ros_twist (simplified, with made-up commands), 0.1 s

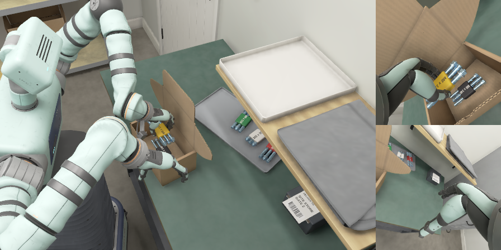R 454 -261 1140, 0 0 -100, 100 0 0, 81, tips 13 -10 103, 18 89 104, 3 90 105. L 450 12 978, -4 8 -100, -88 -47 0, 36, tips 13 -14 105, 18 -63 105, 4 -63 105. Base. Camera 480 -701 1856, 5 64 -77, 100 -7 1

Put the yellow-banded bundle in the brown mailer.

right_twist: {linear: {x: 0.000, y: 0.000, z: 0.000}, angular: {x: 0.00, y: 0.00, z: 0.00}}
right_gripper: {position: 0.081}
right_thumb: {thumb_x: 0.000, thumb_y: 0.000, thumb_z: 0.000}
right_index: {index_x: 0.000, index_y: 0.000, index_z: 0.000}
right_middle: {middle_x: 0.000, middle_y: 0.000, middle_z: 0.000}
left_twist: {linear: {x: 0.000, y: 0.001, z: -0.183}, angular: {x: 0.00, y: 0.00, z: 0.00}}
left_gripper: {position: 0.021}
left_thumb: {thumb_x: 0.000, thumb_y: 0.000, thumb_z: 0.000}
left_index: {index_x: 0.000, index_y: 0.000, index_z: 0.000}
left_middle: {middle_x: 0.000, middle_y: 0.000, middle_z: 0.000}
cmd_vel: {linear: {x: 0.000, y: 0.000}, angular: {z: 0.00}}
